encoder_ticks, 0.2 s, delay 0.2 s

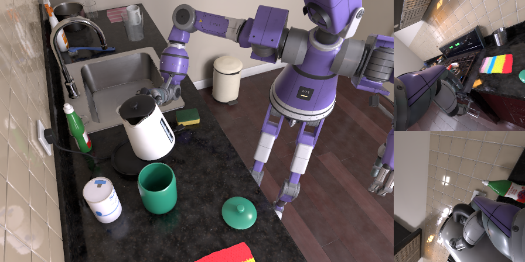R joints 70 99 -106 103 -88 -79 -91, 380 -496 227, 74 54 39, 52 -84 17, 12, tips 15 13 124, 21 38 69, 4 41 65, -9 38 60. L joints 134 66 -97 130 -112 77 -112, 459 202 273, 14 -1 -99, -99 0 -14, 42, tips 15 -19 124, 23 -76 125, 7 -75 126, -10 -40 66. Torso joints 490. Camera 986 -66 888, -62 -25 -74, -38 92 0
2839,3180,841,3224,1050,1149,1015,12,15,13,124,21,38,69,4,41,65,-9,38,60,3572,2798,947,3533,771,2921,772,42,15,-19,124,23,-76,125,7,-75,126,-10,-40,66,490

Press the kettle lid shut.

2830,3126,843,3096,1057,1133,1096,13,15,12,124,20,39,61,6,42,60,-9,41,56,3571,2800,947,3535,770,2922,772,42,15,-19,124,23,-75,126,7,-75,126,-10,-40,66,491
